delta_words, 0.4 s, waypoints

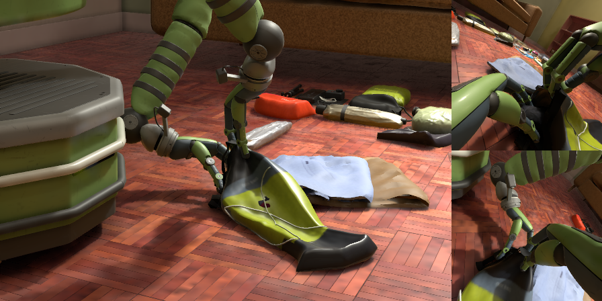R 53 440 1474, 15 99 -7, -40 12 91, 0, tips 14 45 146, 24 55 145, 6 55 146. L 24 515 1498, 59 49 -64, -73 0 -68, 39, tips 13 -8 148, 24 -61 146, 7 -62 146. Camera 552, 1 29 96, 100 -3 0

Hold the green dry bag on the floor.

R right 0t502514497i499495499m500494498 L right 0 tipaway 0 open 63t501524496i498457496m500466498
